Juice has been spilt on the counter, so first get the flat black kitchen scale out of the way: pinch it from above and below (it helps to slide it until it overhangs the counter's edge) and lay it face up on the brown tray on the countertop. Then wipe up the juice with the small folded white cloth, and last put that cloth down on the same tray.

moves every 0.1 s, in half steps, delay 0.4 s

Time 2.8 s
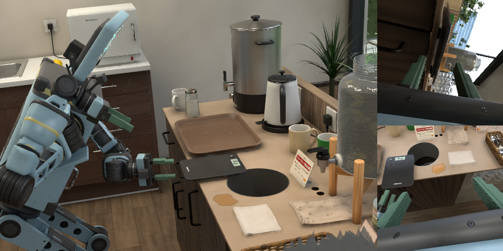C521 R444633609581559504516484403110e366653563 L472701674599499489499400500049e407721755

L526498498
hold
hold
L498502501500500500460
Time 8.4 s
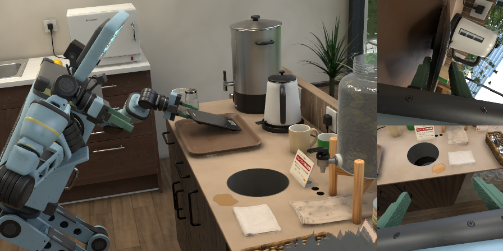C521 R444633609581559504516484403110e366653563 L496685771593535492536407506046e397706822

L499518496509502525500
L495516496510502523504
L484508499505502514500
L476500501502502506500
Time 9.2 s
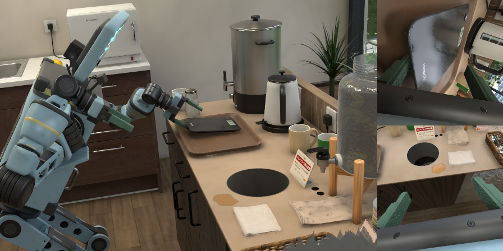C521 R444633609581559504516484403110e366653563 L494690770582557494557418496090e404700822

L480466500
L487462500
L493474500
hold
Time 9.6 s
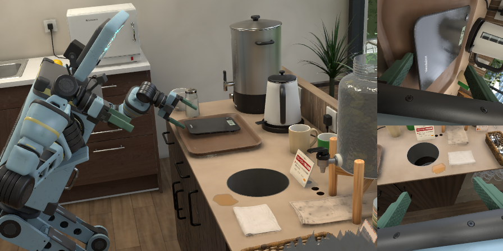C521 R444633609581559504516484403110e366653563 L488688771581558494557418495089e402700824

hold
hold
hold
hold
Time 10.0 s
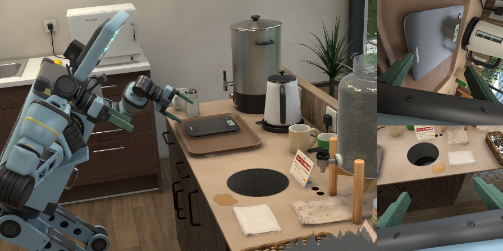C521 R444633609581559504516484403110e366653563 L485682771581558494557418495089e404697825

L500502500
hold
hold
hold
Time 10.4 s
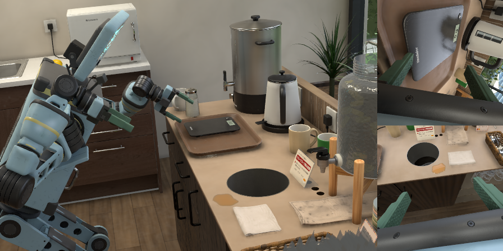C521 R444633609581559504516484403110e366653563 L485682771581558494558418495089e404696825

R520514493501504502470 L500482500
R543530484504510505500 L501458502
R571546474506516508500 L498432504506502501500
R587558466506520511500 L491414512513508500500
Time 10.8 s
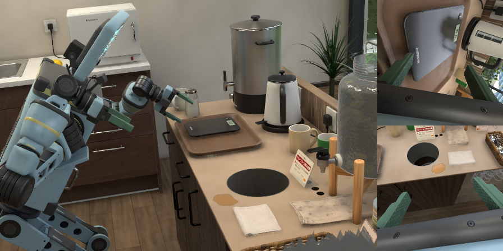C521 R444633609581559504516484403110e366653563 L485682771581558494558418495089e404697825

R596566461507524512500e547478492 L478416524526518501500
R600568463507524512500e565486490 L466426538537526502500
R602566465506524511500 L458440544542530503500
R603566466506524511500 L458452544544532502500
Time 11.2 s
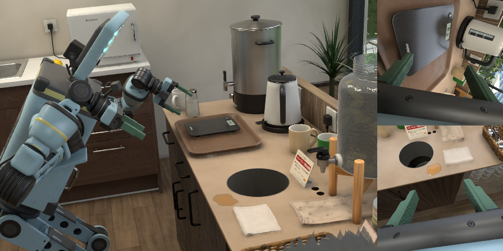C521 R458642604577564498506488401080e368650562 L484668772581558494557419490089e411688826

R603564466507522510500 L462458542544532502500
R606562467507522510500 L465460540540528502500e459446542
R608560470506522511500 L472470532531522501500e457448536
R609558472506520511500 L480480523521516501500e467464523
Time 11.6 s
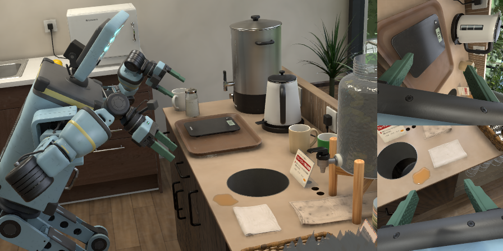C521 R478655597571570489491493401080e380647561 L477656780580560495553426459089e410678832

R611558473506518508500 L491490512511508501500
R610556476505518506500
R601558478503516508500
R590560479503514508500 L500500500
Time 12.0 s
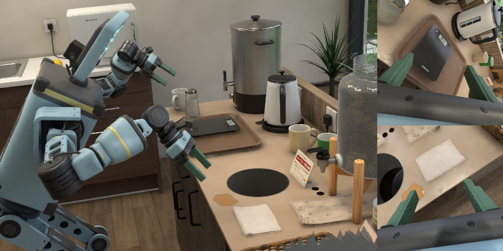C521 R504670589561577482474498403080e405649563 L470648788578562496542443429089e399665842

R569562482502510503500
R553566484
R537560486
R525550491
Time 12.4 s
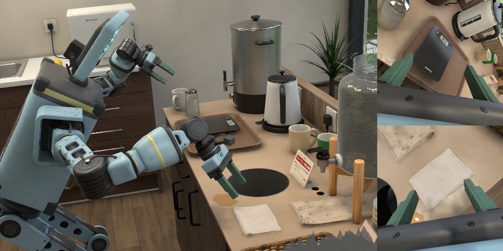C521 R523681584554581479464499407080e421654568 L469647789578562497542444428089e399664842

R515528496e509502505
hold
hold
hold
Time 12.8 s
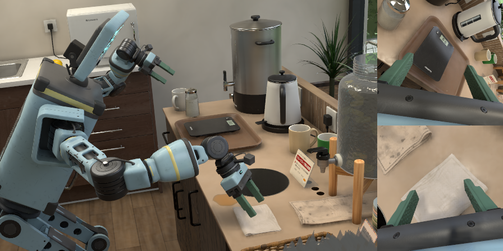C521 R534695581553582478461500408080e430658574 L469647789578562497542444428089e399664842

R500502500
R500512503
R498520507
R498524507
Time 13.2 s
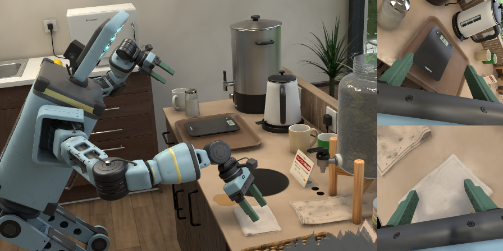C521 R535697580553582478461500408080e431659575 L469647789578562497542444428089e399664842

R499522506501500502500
R498516504
R500510503
hold
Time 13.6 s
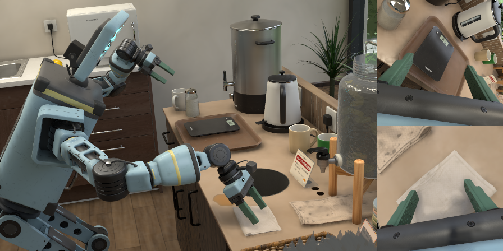C521 R535700581553582478462500408080e431659575 L469647789578562497542444428089e399664842

R500510500500500500490
hold
R498508501500500503490
R497508500500500503490
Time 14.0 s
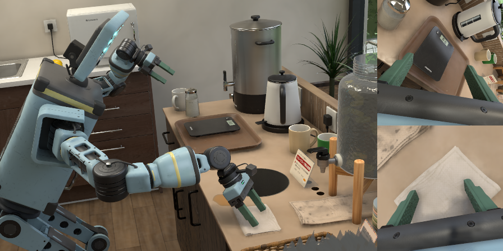C521 R535702582553582478461500408080e431660575 L469647789578562497542444428089e399664842

R497508500501500502490
R496508498501500502490
R496508501500500503490
R497508502500500503490
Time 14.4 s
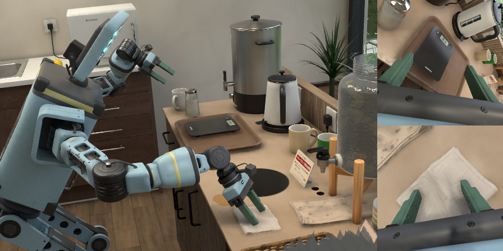C521 R535702582553582478461500408063e431660575 L469647789578562497542444428089e399664842

R498508501501500502490
R497508500501500502490
R497508500501500502490
R496508501498500501490
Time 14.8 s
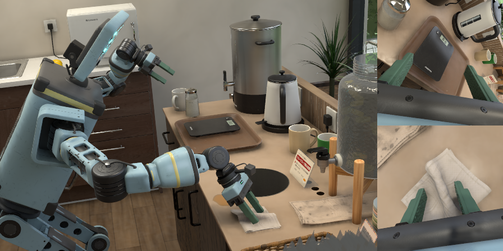C521 R534702582553582478461500408043e430660574 L469647789578562497542444428089e399664842

R496508501498500501490
R498508501501500502490
R498508501501500502490
R497508500500500503494
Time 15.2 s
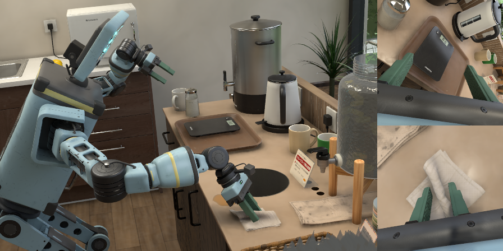C521 R533702582553582478461501408023e430660574 L469647789578562497542444428089e399664842

R496508501500500503495
hold
hold
R496484505
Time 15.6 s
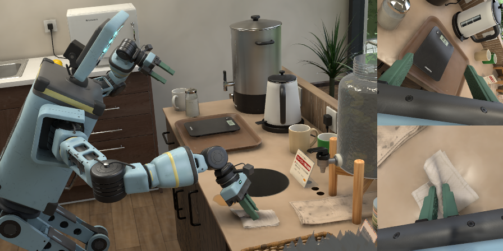C521 R533702583554582478461500408005e429660574 L469647789578562497542444428089e399664842

R493464510
R489438519
R482428529500498500500
R473436546500494500500
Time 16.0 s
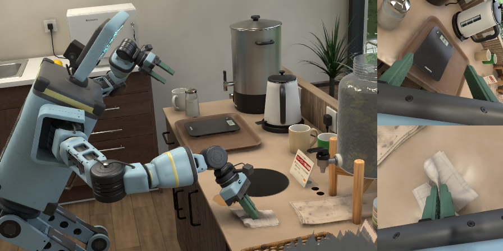C521 R532702583553582478461500408004e429660574 L469647789578562497542444428089e399664842

R463456564501490502500
R458476573501486502500
R456494574500484500500
R457512568500486500500
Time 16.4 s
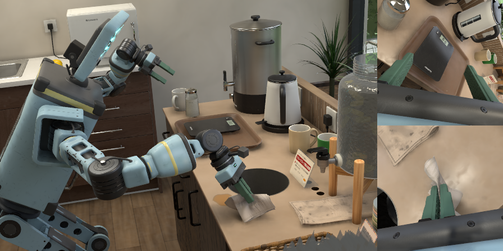C521 R529689588553582479463500407004e429657573 L469647789578562497542444428089e399664842

R462522562501488502500
R471532548501492502500
R480542533500494500500
R487546520
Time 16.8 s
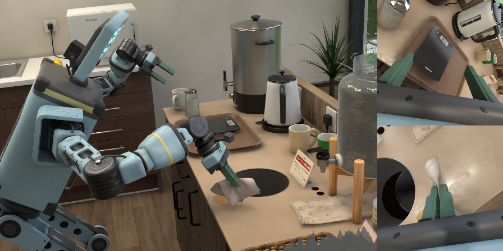C521 R520685604555582484473500404004e427656572 L469647789578562497542444428089e399664842

R493548513e496504498
R495546509
R496538508
R496524505
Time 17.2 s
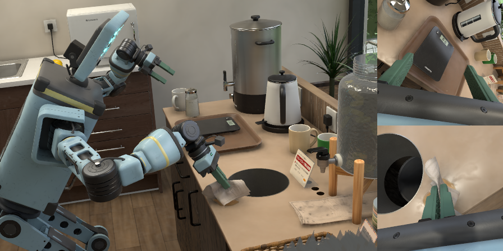C521 R514693614556582487478500402004e425658571 L469647789578562497542444428089e399664842

hold
hold
hold
hold
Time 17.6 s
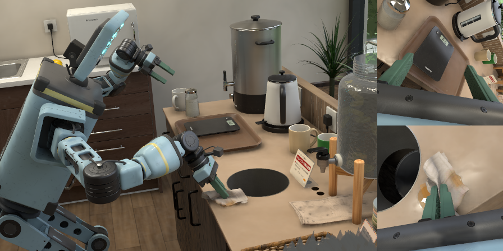C521 R513701615556582487478500402004e425659571 L469647789578562497542444428089e399664842

R494502502
R488502507
R484502502500500503500
R489502489
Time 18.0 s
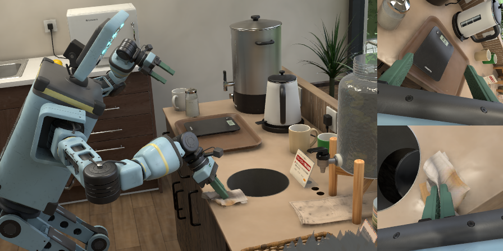C521 R513701615556582487478500402004e425659571 L469647789578562497542444428089e399664842

R496502478
R505502476
R513502477
R519502483
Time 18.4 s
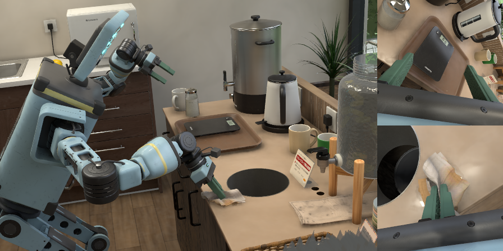C521 R511702615555583487478500402004e423659570 L469647789578562497542444428089e399664842

R524504489
R526504498
R525502506
R524504515
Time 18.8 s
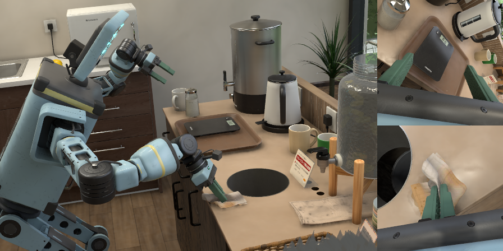C521 R513702611555583487478500402004e422658569 L469647789578562497542444428089e399664842

R519504521
R509504525
R505504529
R498504530
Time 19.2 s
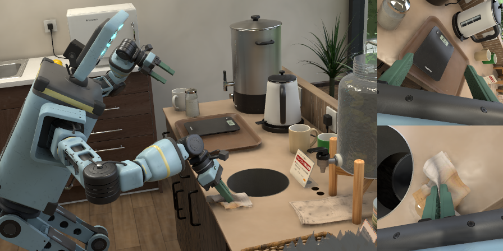C521 R517702611555583487478500402004e425659571 L469647789578562497542444428089e399664842

R490504533
R485504537
R477504535
R466504531
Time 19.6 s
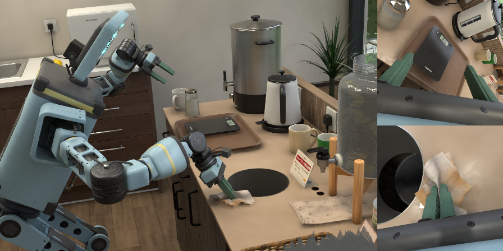C521 R519702616555583487478500403004e429661574 L469647789578562497542444428089e399664842

R456504521
R452504507
R456504488
R467504470
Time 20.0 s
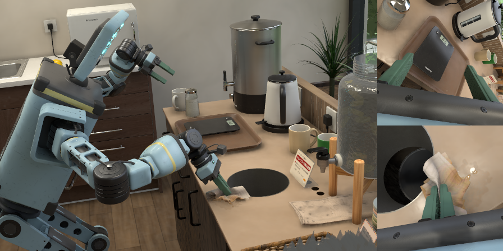C521 R514702623555582487478500402004e430662575 L469647789578562497542444428089e399664842

R481504459
R495504454
R505504451
R512504450
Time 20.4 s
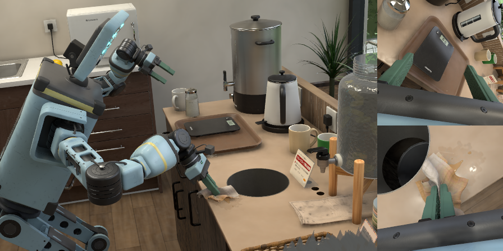C521 R506702622556582487478500402004e426661572 L469647789578562497542444428089e399664842

R520504454
R529504462500500500500
R539504472
R547504482
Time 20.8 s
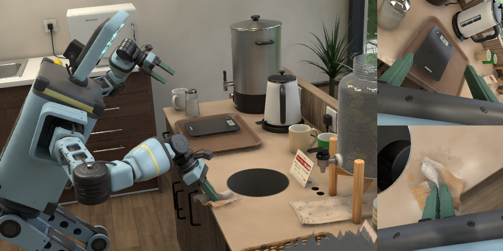C521 R505702613555582488478500402004e419658568 L469647789578562497542444428089e399664842

R549504498
R547504512
R541504527
R534504537
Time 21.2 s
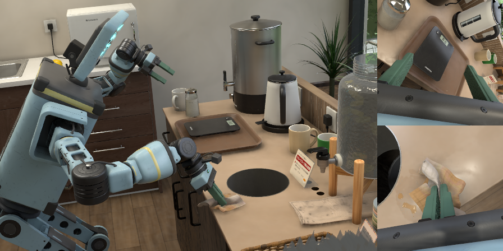C521 R512702605555582488478500402004e418657567 L469647789578562497542444428089e399664842

R521504544
R507504548
R493502550
R482502549
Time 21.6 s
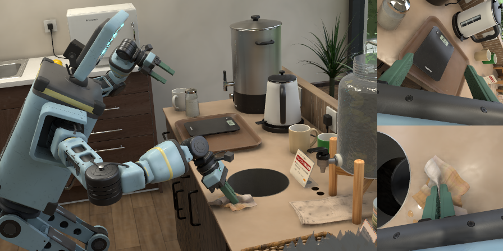C521 R522702609555583487478500402004e428662573 L469647789578562497542444428089e399664842

R474504545
R468504537
R462504529
R458504517
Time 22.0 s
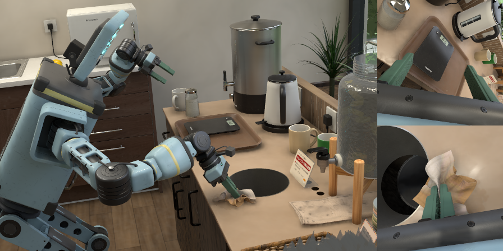C521 R522702618555582487478500402004e432663576 L469647789578562497542444428089e399664842

R466504506
R483504501
hold
hold
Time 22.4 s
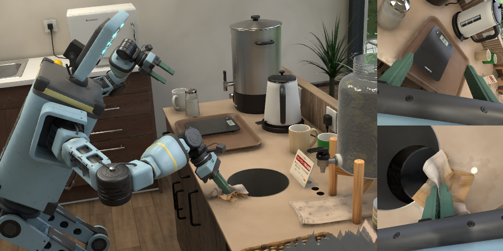C521 R515702625556582487478500402004e432664576 L469647789578562497542444428089e399664842

hold
R501478494
R501454489
R507438470
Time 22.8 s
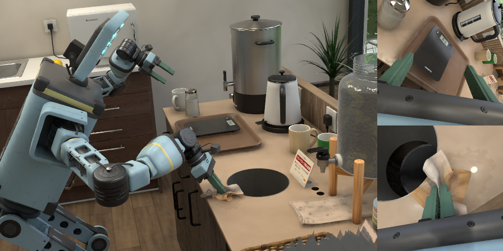C521 R512702625556582487478500402004e430664575 L469647789578562497542444428089e399664842

R509442450
R512468430
R514502423
R510534444
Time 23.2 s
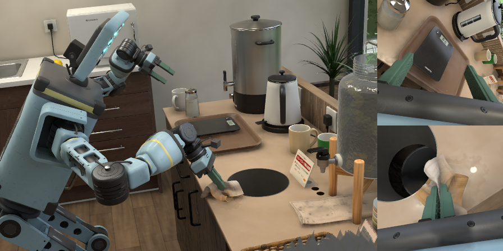C521 R512696624555582488478500402004e430662574 L469647789578562497542444428089e399664842

R505552474499500498500
R512550499
R522538516
R526520533
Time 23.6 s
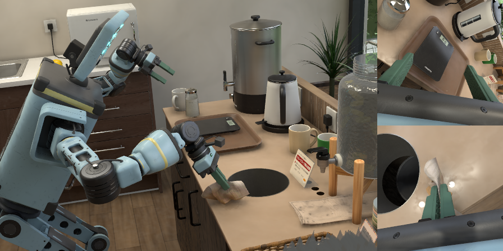C521 R514691609555583488478500402004e424658570 L469647789578562497542444428089e399664842

R521508544
R505502549e530506520
R487500548
R470500540
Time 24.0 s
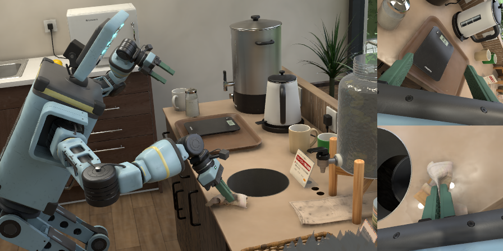C521 R518701609556582487478500402004e424661571 L469647789578562497542444428089e399664842

R460502530
R455500510
R453500491
R465500471
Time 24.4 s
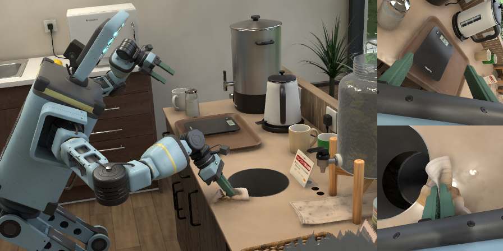C521 R516701621556582487478500402004e430663575 L469647789578562497542444428089e399664842

R482500456
R504500449
R520500457
R531500484
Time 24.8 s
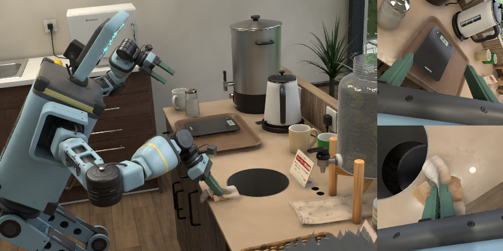C521 R508701621556582487478500402004e426662572 L469647789578562497542444428089e399664842

R531500514
R518500537
R502500549
R494500555
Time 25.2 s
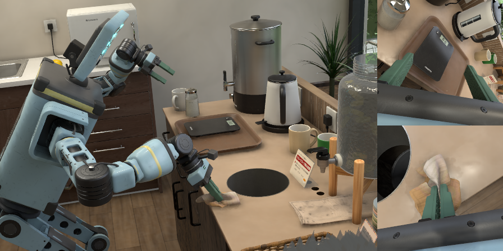C521 R509701611556582487478500402004e420659568 L469647789578562497542444428089e399664842

R491498554
R493486556e533504523
R495468559
R499448561500496500500
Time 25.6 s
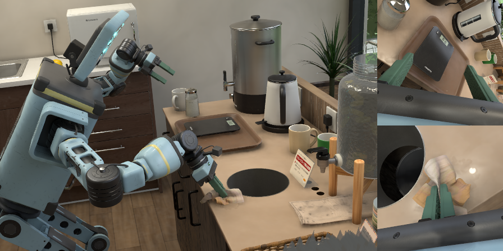C521 R512701619556582487478500402004e426662572 L469647789578562497542444428089e399664842

R504434565500492500500
R508428577500484500500
R507434585500476500500
R506448576500476500500
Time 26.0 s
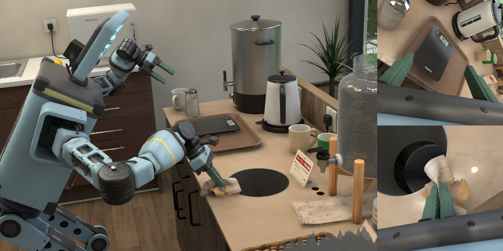C521 R511697632556582487478500402004e434664577 L469647789578562497542444428089e399664842

R504464558500482500500e529484528
R503480530500490500500
hold
R500500500
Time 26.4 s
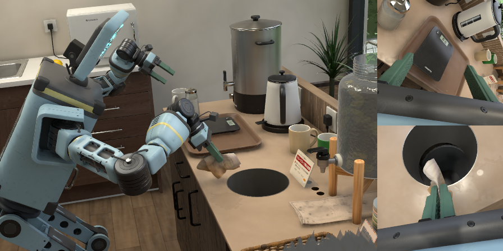C521 R512682649557582495492500400004e445662587 L469647789578562497542444428089e399664842

hold
hold
hold
hold
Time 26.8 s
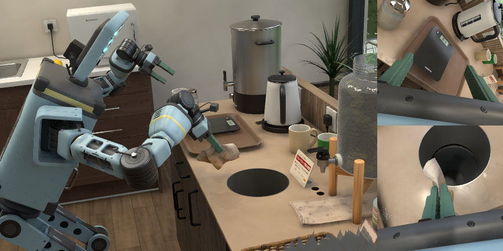C521 R513678655557582498498499400004e449660591 L469647789578562497542444428089e399664842

hold
hold
hold
hold
